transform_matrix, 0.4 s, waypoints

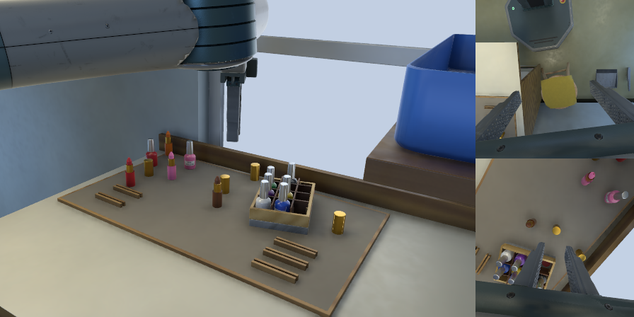R 662 -474 153, 0 0 -100, 95 31 0, 38. L 355 72 325, 0 0 -100, 0 100 0, 128. Base. Camera -109 -792 419, 87 34 -36, 38 -92 3
right matrix: -0.310 0.951 -0.001 0.662 0.951 0.310 -0.004 -0.474 -0.004 -0.003 -1.000 0.153; gripper: 0.038
left matrix: -1.000 -0.001 -0.003 0.355 -0.001 1.000 0.002 0.072 0.003 0.002 -1.000 0.325; gripper: 0.128
base: 0.000 0.000 0.000

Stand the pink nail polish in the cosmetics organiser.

right matrix: -0.760 0.650 0.002 0.713 0.650 0.760 0.002 -0.384 0.000 0.003 -1.000 0.128
left matrix: -1.000 -0.001 -0.003 0.355 -0.001 1.000 0.001 0.073 0.003 0.001 -1.000 0.325
